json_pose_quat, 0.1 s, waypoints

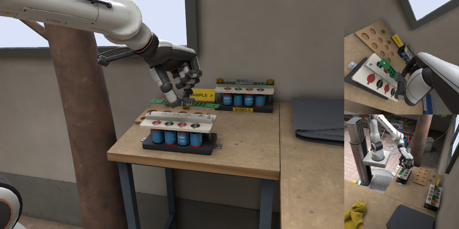R 446 -360 130, -13 -40 -91, 94 -34 1, 8, tips 25 46 154, 25 85 156, 9 64 89, -15 61 80, -31 60 73. Base. Camera -345 -410 438, 91 11 -39, 9 -99 -7
{"arm": {"position": [0.446, -0.360, 0.130], "rotation": [0.131, 0.799, 0.562, -0.173], "gripper": 0.008, "thumb": [0.025, 0.046, 0.154], "index": [0.025, 0.085, 0.156], "middle": [0.009, 0.064, 0.089], "ring": [-0.015, 0.061, 0.080], "little": [-0.031, 0.060, 0.073]}, "base": [0.000, 0.000, 0.000]}

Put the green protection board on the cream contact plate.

{"arm": {"position": [0.449, -0.344, 0.121], "rotation": [0.132, 0.775, 0.596, -0.161], "gripper": 0.000, "thumb": [0.025, 0.053, 0.151], "index": [0.026, 0.077, 0.153], "ring": [-0.015, 0.061, 0.079], "little": [-0.030, 0.058, 0.074]}}
